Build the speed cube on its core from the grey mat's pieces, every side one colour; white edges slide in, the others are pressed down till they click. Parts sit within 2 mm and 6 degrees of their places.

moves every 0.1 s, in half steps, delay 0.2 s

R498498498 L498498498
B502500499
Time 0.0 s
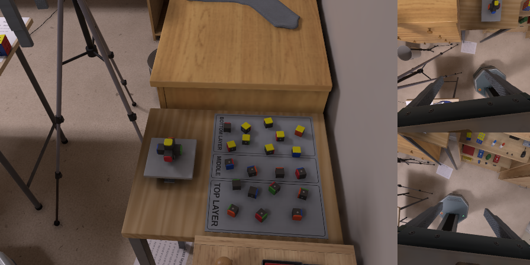C550 R376605294500600500503500400128e380551211 L405620428500600500503500400128e338567478

B508501497
B516501494
B525502492
B532503489
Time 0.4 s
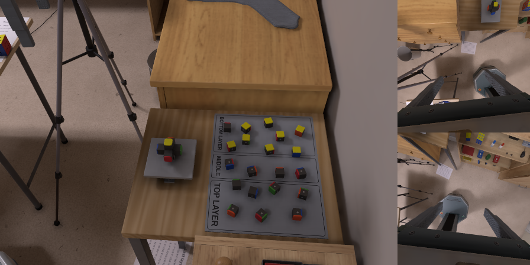C550 R377605294500600500502500400128e381551211 L406619427500600500502500400128e339567478

B539503486
B544503484
B549503483
B552504481
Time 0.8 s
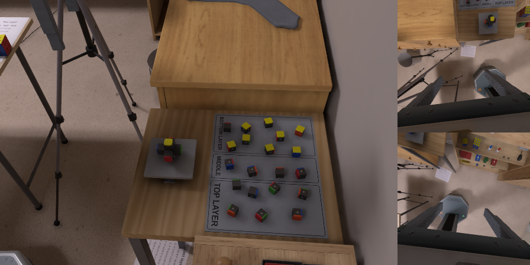C550 R392605292500600500499500400128e390551209 L425620424500600500499500400128e357567477

B554504480
B555504480
B556504481
B554504481
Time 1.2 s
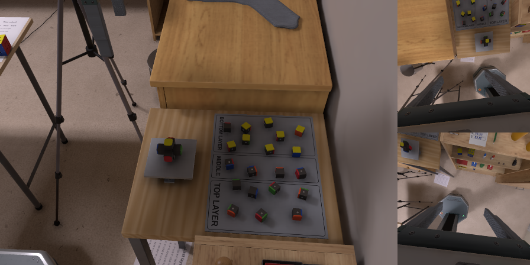C550 R412605287500600500493500400128e405551204 L453620417500600500493500400128e387567474

B551504482
B547503483
B542503485
B536503487
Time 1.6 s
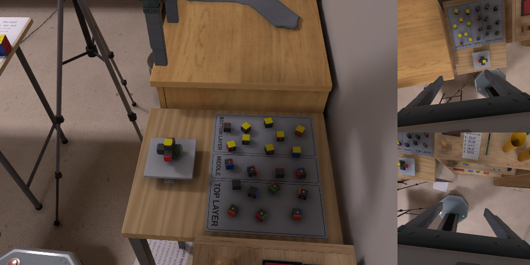C550 R432605281500600500488500401128e421551199 L480620409500600500488500401128e418567470

B529503489
B522502492
B514501495
R494498499
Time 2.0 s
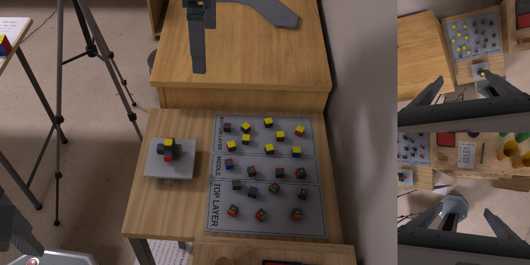C550 R445605277500600500484500401128e432551194 L498620403500600500484500401128e439566465

hold
hold
hold
hold
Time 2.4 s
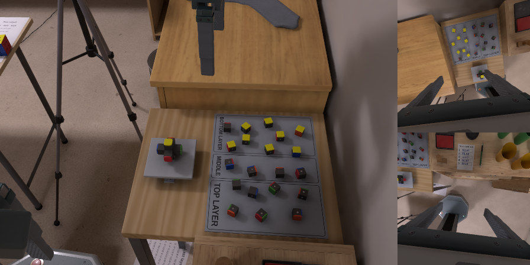C550 R446605276500600500483500401128e434551193 L500619402500600500484500401128e444566464

hold
L501508492500492500500
L502516486500480500500
L507536471500460500500
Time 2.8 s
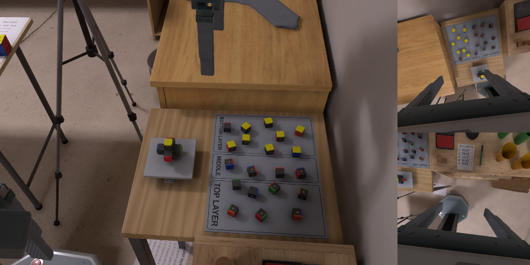C550 R447605276500600500483500401128e434551193 L501620401500600500484500401128e444567464

L517556458500440500500
L525574443500420500500
L530582432500404500500
L531586426500396500500
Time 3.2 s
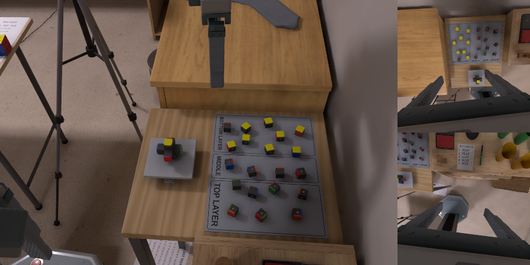C550 R446605276500600500483500401128e434551193 L502626397500600500506500400128e447568462

L531586426500392498500
L530584430500398498500e547540442
L526578436500410498500e542538445
L520564451500430500500e533528456
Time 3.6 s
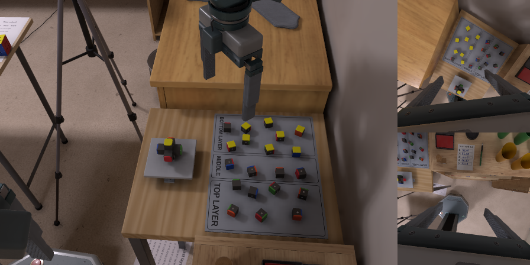C550 R447605276500600500483500401128e434551193 L508640386499600500558500418128e454575454

L514546466500450498500
L506526479
L501510490500486498500
hold
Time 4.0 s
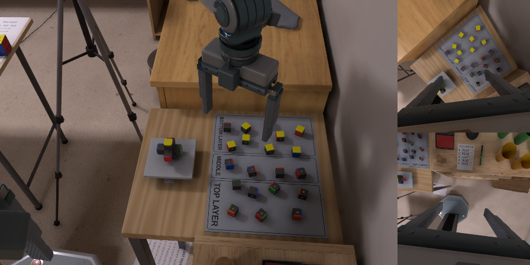C550 R447605276500600500483500401128e434551193 L511650379499600500584500446128e460579447

hold
hold
hold
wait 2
L496496498
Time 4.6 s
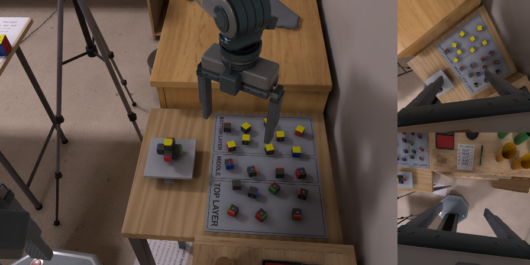C550 R447605276500600500483500401128e434551193 L512651378500600500586500449128e460580446

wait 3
L497510492500492500460
L496528484500482500460
L496560468500460500460
L498586454500442500460
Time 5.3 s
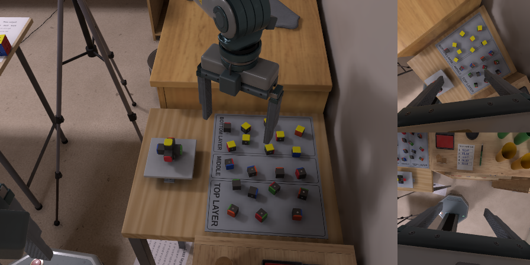C550 R447605276500600500483500401128e434551193 L511651377500600500587500451111e460580446

L497606442500428500460
L498610438500426500468
L498594448500438500500
L497570462500454500500
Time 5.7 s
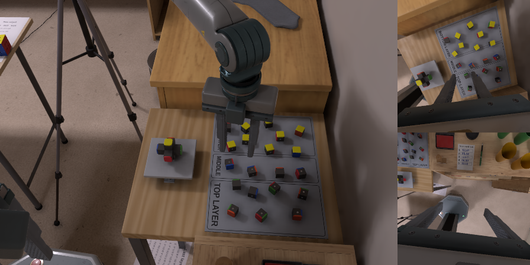C550 R447605276500600500483500401128e434551193 L511665371500600500598500479033e463587441

L497540478500472498500
hold
R496498500 L498506496
hold
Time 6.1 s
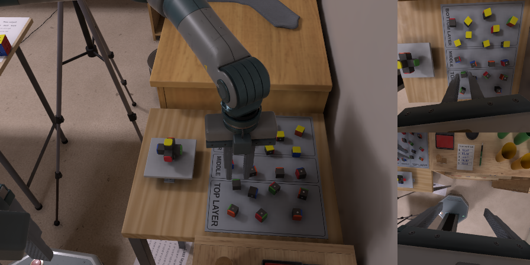C550 R447605276500600500483500401128e434551193 L511676365500600500600500504026e465595435

hold
hold
L498508500
L496520500
L496530500
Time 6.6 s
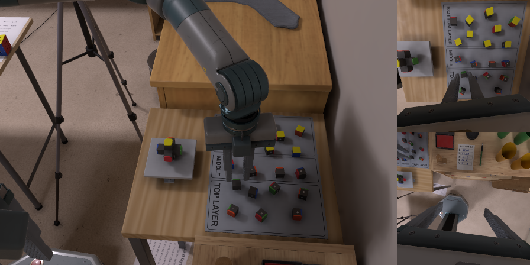C550 R447605276500600500483500401128e434551193 L511677364500600500600500505026e465595435

L496532498
L498530500
L498524500
L498514500
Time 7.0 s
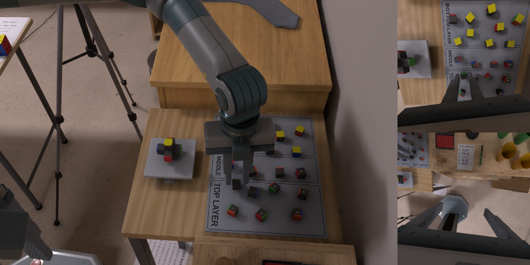C550 R447605276500600500483500401128e434551193 L511681364500600500600500505026e465598434

L498506498
hold
hold
L498498500500500500486
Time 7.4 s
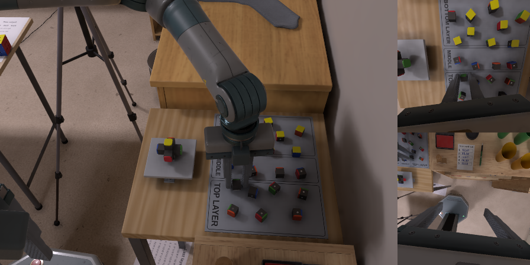C550 R447605276500600500483500401128e434551193 L511684364500600500600500505026e464599434

hold
L498498500
hold
L498498500500500500492
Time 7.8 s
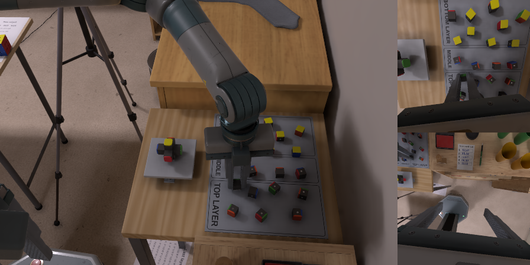C550 R447605276500600500483500401128e434551193 L511684364500600500600500505017e464599434

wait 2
L492492503500510500500
L487484506500522500500
L473470513500546500500
L462458521500568500500
L449448528500592500500
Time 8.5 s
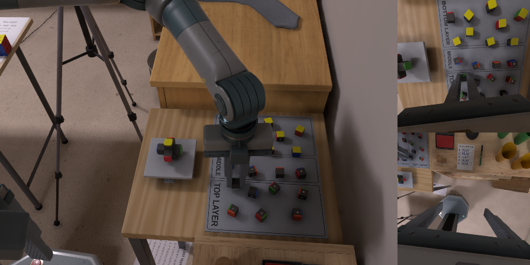C550 R447605276500600500483500401128e434551193 L510683365500600500600500498017e464598434

L440446534500608500500
L434452538500618500500e474460552
L434462540500624502500e474460550
L434478540500626502500
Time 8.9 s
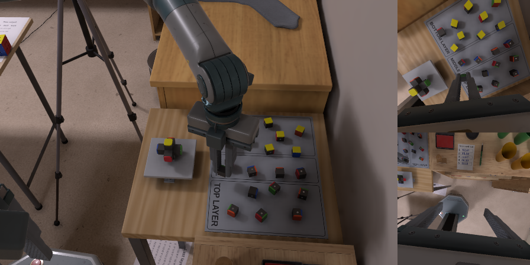C550 R447605276500600500483500401128e434551193 L503675369501600500587499451017e461594441

L434492538500624502500
L438504534500616502500
L443512531500604500500
L457514523500580500500
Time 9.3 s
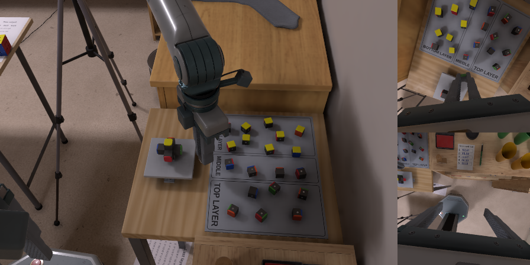C550 R447605276500600500483500401128e434551193 L493672375500600500538500407017e456588450

L468512516500556500500
L481506508502532500500
hold
hold
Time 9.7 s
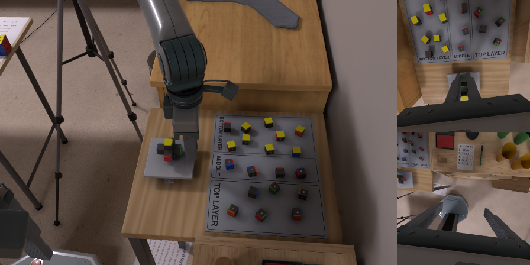C550 R447605276500600500483500401128e434551193 L486674379500600500496500400017e452587455

L498498500500502500500
hold
L498498500
hold
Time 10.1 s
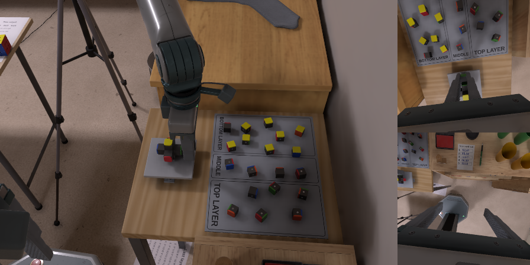C550 R447605276500600500483500401128e434551193 L486675380500600500491500400017e452588455

L496504498
L494508499
L492510499
L494510499
hold
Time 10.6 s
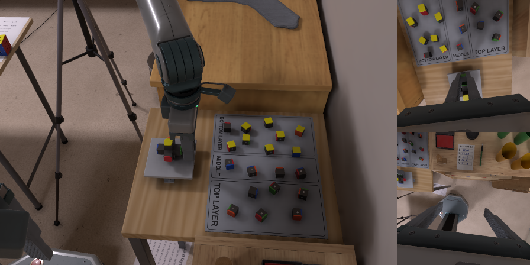C550 R447605276500600500483500401128e434551193 L485676380500600500491500400017e452588455

hold
L498500500
L498500500500500500510
L498498500500500500507
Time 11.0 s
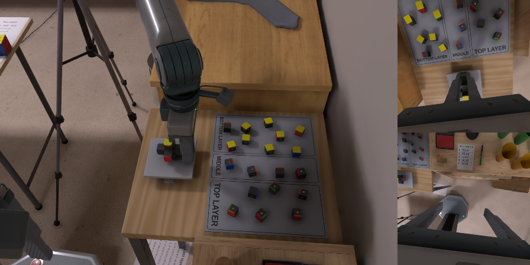C550 R447605276500600500483500401128e434551193 L485677380500600500491500400017e451589455

hold
hold
L498498498
hold
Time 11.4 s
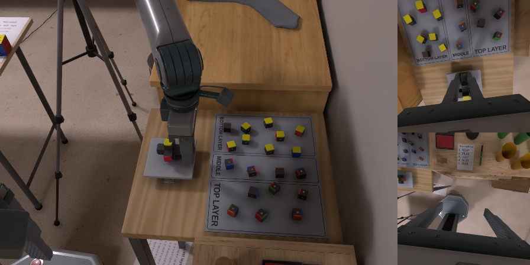C550 R447605276500600500483500401128e434551193 L485677380500600500491500400024e451589455

hold
L512500499
L526500497
L532500496
L528498495
hold
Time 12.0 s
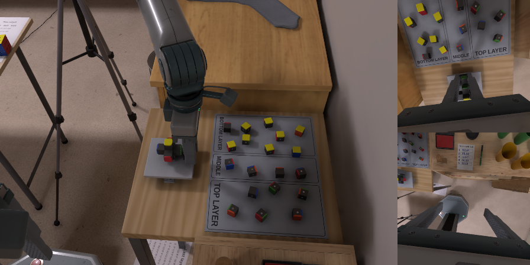C550 R447605276500600500483500401128e434551193 L488677379500600500491500400024e453589454

hold
L500498500
hold
L498498500500500500476
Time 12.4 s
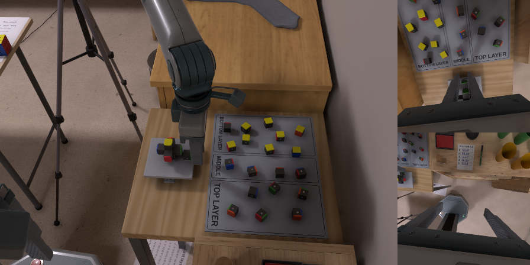C550 R447605276500600500483500401128e434551193 L490677379500600500491500400024e453589453

hold
hold
hold
hold
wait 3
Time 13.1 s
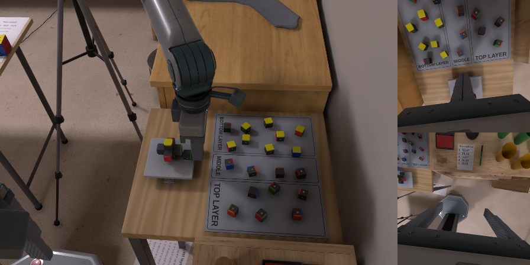C550 R447605276500600500483500401128e434551193 L490677379499600500491500400000e453589453

L494498499
L486498500
L478498501
L472498503
L472498503e495494507
L472498501
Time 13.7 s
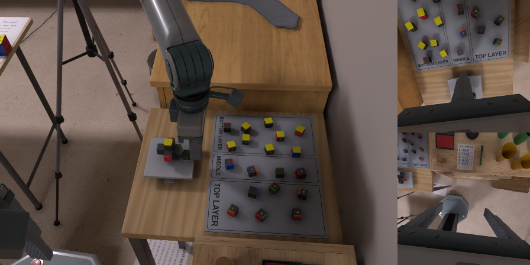C550 R447605276500600500483500401128e434551193 L489677379500600500491500400000e452589454

L478498501
L484498500
hold
hold
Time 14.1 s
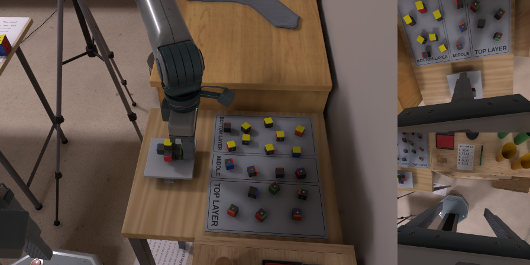C550 R447605276500600500483500401128e434551193 L485677380500600500491500400000e452588455

hold
L511490493500502500500
L528480482500506500500
L560466464500512498500
L588458445500516500526
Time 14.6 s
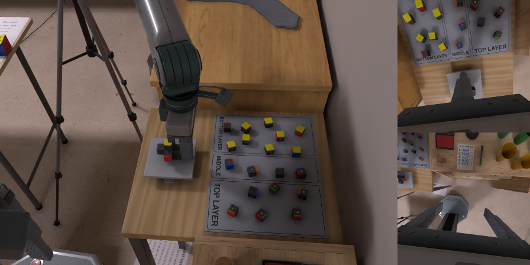C550 R447605276500600500483500401128e434551193 L484677380499600500491500400000e451588455

L614464428500522500500
L631476418500524500500
L629502418500526498500
L620520423500524498500
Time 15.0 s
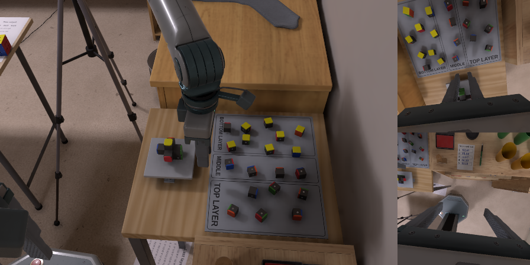C550 R447605276500600500483500401128e434551193 L497672373499600500484500401026e459587447

L591530440500520498500
L565528458
L536520478500508496500
L517510490
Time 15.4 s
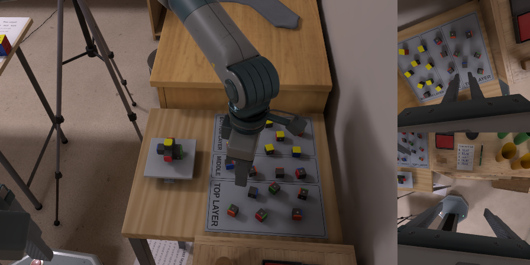C550 R447605276500600500483500401128e434551193 L516674361499600500471499404026e469588430

hold
hold
hold
hold
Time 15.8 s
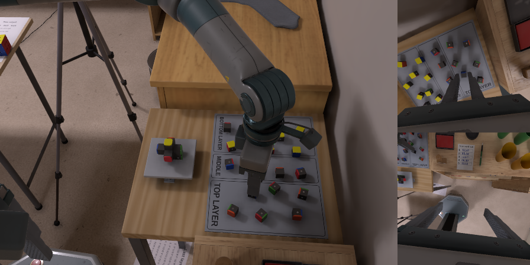C550 R447605276500600500483500401128e434551193 L521676358500600500467500405026e471590425

L498508500
L498520500
L498530500
L498534500
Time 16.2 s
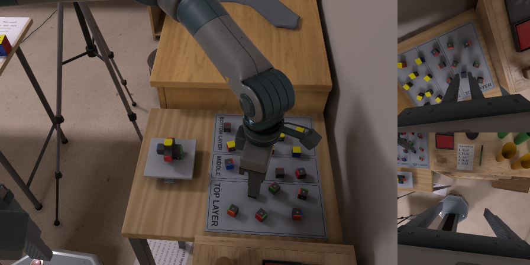C550 R447605276500600500483500401128e434551193 L521677358500600500467500405026e471590425

L498530500
L498522498
L498514498
hold
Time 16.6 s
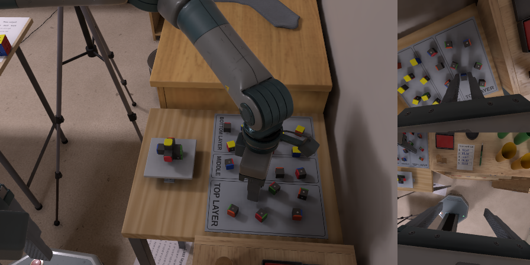C550 R447605276500600500483500401128e434551193 L521683358500600500467500405026e471593424

hold
hold
L498498500500500500486
hold
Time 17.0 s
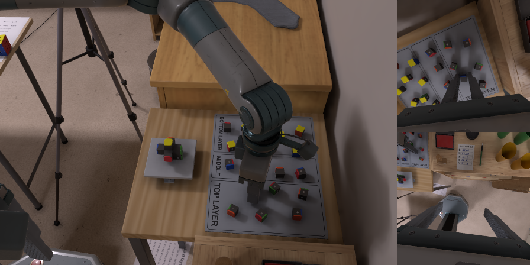C550 R447605276500600500483500401128e434551193 L521684358500600500467500405026e471594424

hold
hold
L496498500500500500492
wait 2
L498498500
L498496500
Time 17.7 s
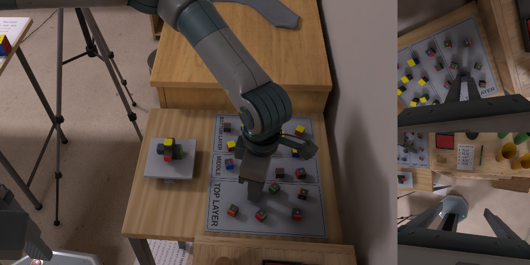C550 R447605276500600500483500401128e434551193 L521684358500600500467500405017e471594424

L492484503500492500500
L487466506500480500500
L473434511500456500500e497466527
L458404515500434500500
L444386521500410500500
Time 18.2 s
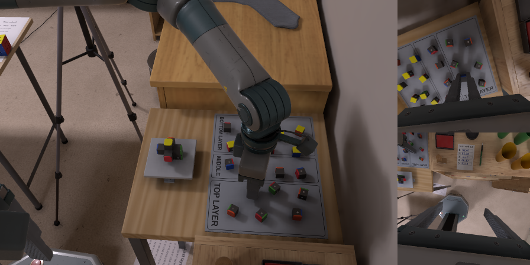C550 R447605276500600500483500401128e434551193 L520681358500600500473500404017e470593425

L433388526500394502500
L429412529500384502500
L427440531500382504500
L427468529500380502500
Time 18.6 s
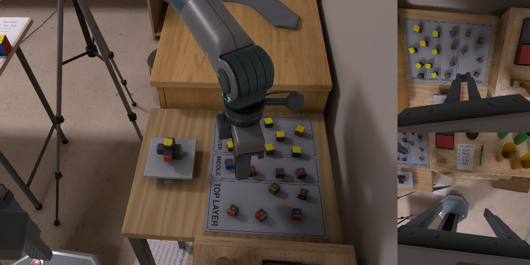C550 R447605276500600500483500401128e434551193 L512665362501600500520500402017e468586433

L425486529500378502500
L425494529500378502500e469504544
L425496529500378502500
L425498529500378502500
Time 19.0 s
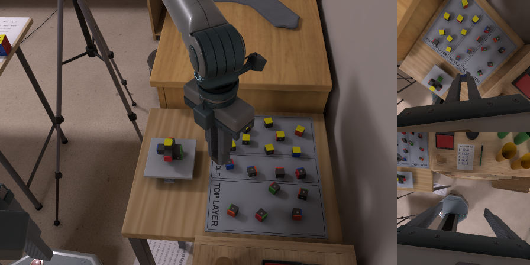C550 R447605276500600500483500401128e434551193 L499660367500600500581500441017e462584443

L425498529500378500500
L427498529500378500500
L427498529500378500500
L427498529500378502500e465504541
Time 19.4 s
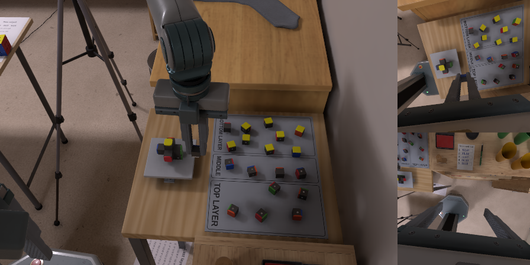C550 R447605276500600500483500401128e434551193 L488660371500600500600500503017e456585450

L427498529500378502500
L427498529500378500500
L427500529500378500500
L429498527500382500500
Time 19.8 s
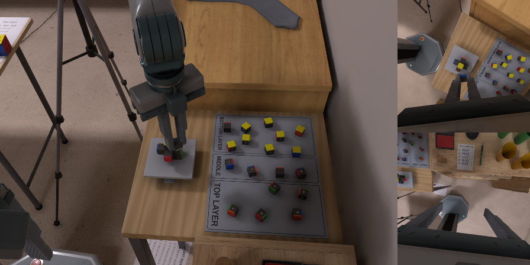C550 R447605276500600500483500401128e434551193 L477660376500600500577500564017e450586457

L435498526500390502500
L444498521500410502500
L458498515500432502500
L473498509500458500500
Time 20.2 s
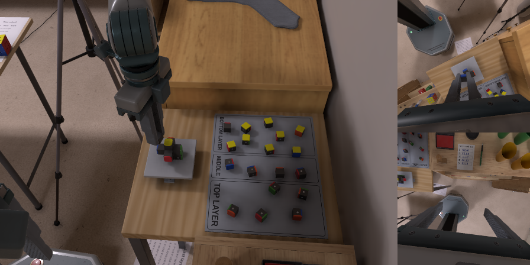C550 R447605276500600500483500401128e434551193 L466660380500600500527500596017e444588462

L484500504
L492510501500490500500
L496524498e503504496
L498550500
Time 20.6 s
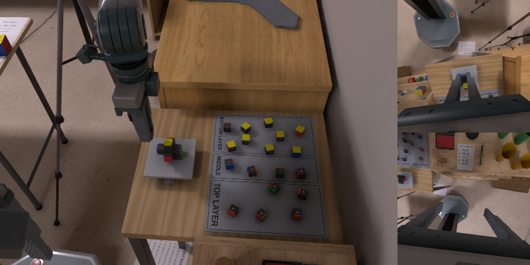C550 R447605276500600500483500401128e434551193 L463660382500600500510500600017e442588464

L498572500
L498576500
L498564500
L498540498
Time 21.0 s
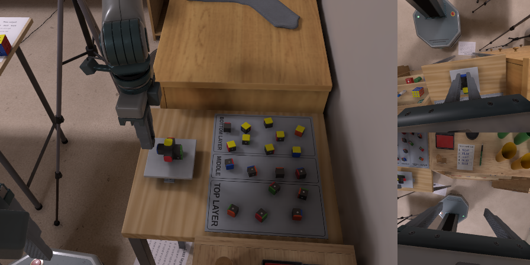C550 R447605276500600500483500401128e434551193 L463668382499600500509500600017e442590463

hold
hold
hold
hold
